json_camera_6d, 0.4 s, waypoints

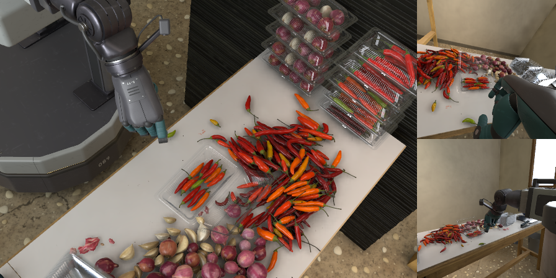R -89 -30 860, 19 39 90, 24 87 -43, 20, tips 16 21 105, 17 75 105, 6 36 86, -9 32 78, -18 32 70. Camera 1423, 8 -52 -85
{"arm": {"position": [-0.089, -0.030, 0.860], "rotation": [0.951, -0.302, -0.074, 0.243, 0.871, -0.427], "gripper": 0.020, "thumb": [0.016, 0.021, 0.105], "index": [0.017, 0.075, 0.105], "middle": [0.006, 0.036, 0.086], "ring": [-0.009, 0.032, 0.078], "little": [-0.018, 0.032, 0.070]}}

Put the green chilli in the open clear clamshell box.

{"arm": {"position": [-0.101, -0.015, 0.913], "rotation": [0.946, -0.323, -0.031, 0.289, 0.883, -0.370], "gripper": 0.022, "thumb": [0.016, 0.021, 0.105], "index": [0.016, 0.075, 0.105], "middle": [0.007, 0.036, 0.087], "ring": [-0.009, 0.032, 0.078], "little": [-0.018, 0.033, 0.071]}}
